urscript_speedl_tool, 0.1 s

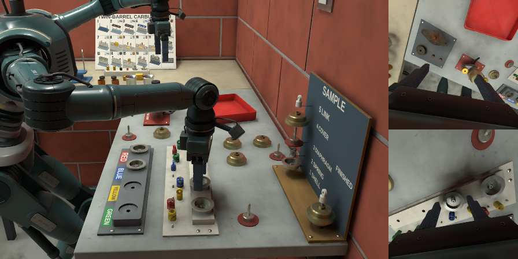R 15 459 747, 0 100 1, -14 1 -99, 63. L -119 299 1333, 0 100 0, 30 0 -96, 110. Base. Camera 504, 0 41 91, 100 0 0

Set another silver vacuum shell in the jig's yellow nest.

speedl(in_tool([0.000, 0.002, 0.010, 0.00, 0.00, 0.00]), a=5) # right
rq_move(161) # right
speedl(in_tool([0.000, 0.000, 0.000, 0.00, 0.00, 0.00]), a=5) # left
rq_move(0) # left
set_base([0.000, 0.000, 0.00])
